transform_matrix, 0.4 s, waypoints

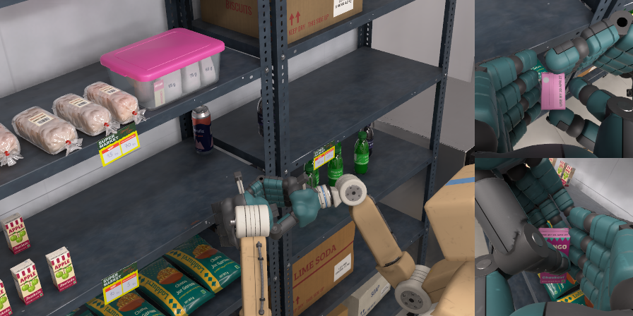R 628 73 1295, 58 80 -15, 79 -51 34, 38, tips 0 -33 179, 43 31 183, 14 31 183, -14 31 183, -43 31 183. L 638 87 1291, 65 -51 -56, -55 -83 12, 41, tips 0 35 179, 43 -32 183, 14 -32 183, -14 -32 183, -43 -32 183. Camera -362 987 2299, 64 -57 -52, -69 -72 -6
right matrix: -0.196 0.790 0.581 0.628 0.313 -0.511 0.801 0.073 0.929 0.338 -0.147 1.295; gripper: 0.038; thumb: 0.000 -0.033 0.179; index: 0.043 0.031 0.183; middle: 0.014 0.031 0.183; ring: -0.014 0.031 0.183; little: -0.043 0.031 0.183
left matrix: 0.531 -0.547 0.648 0.638 -0.229 -0.828 -0.511 0.087 0.816 0.123 -0.565 1.291; gripper: 0.041; thumb: 0.000 0.035 0.179; index: 0.043 -0.032 0.183; middle: 0.014 -0.032 0.183; ring: -0.014 -0.032 0.183; little: -0.043 -0.032 0.183

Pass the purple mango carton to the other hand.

right matrix: -0.196 0.790 0.581 0.628 0.313 -0.511 0.800 0.073 0.929 0.339 -0.147 1.295; gripper: 0.023; thumb: 0.000 -0.018 0.175; index: 0.043 0.023 0.181; middle: 0.014 0.022 0.181; ring: -0.014 0.024 0.181; little: -0.043 0.024 0.181
left matrix: 0.531 -0.547 0.647 0.631 -0.230 -0.828 -0.511 0.094 0.816 0.122 -0.565 1.297; gripper: 0.064; thumb: 0.000 0.046 0.180; index: 0.043 -0.044 0.183; middle: 0.014 -0.044 0.183; ring: -0.014 -0.044 0.183; little: -0.043 -0.044 0.183
